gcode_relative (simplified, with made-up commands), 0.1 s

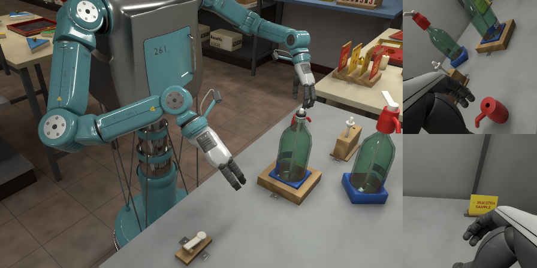R 531 -193 167, 25 41 -88, 85 -52 1, 39, tips 15 20 124, 24 74 125, 7 74 125. L 427 365 104, 0 0 -100, -86 51 0, 60, tips 15 -9 124, 24 -85 126, 6 -85 126. Base. Camera 873 -697 690, -55 62 -56, 75 66 -1

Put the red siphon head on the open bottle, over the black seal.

T1 G91 G1 X-0.5 Y-2.5 Z-1.2 A0.3 B-0.1 C-0.4 S39.1
T2 G91 G1 X0.0 Y0.0 Z0.0 A0.0 B0.0 C0.0 S60.0
